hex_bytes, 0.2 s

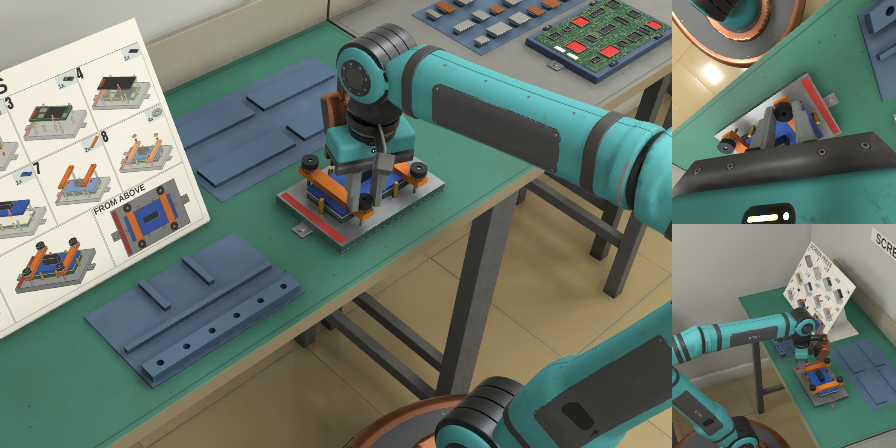R 99 922 1041, 0 100 0, -93 0 -36, 23. Camera 984, 4 68 73, 100 -6 0

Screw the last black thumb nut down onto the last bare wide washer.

7FF7FC8007FF801D04D51
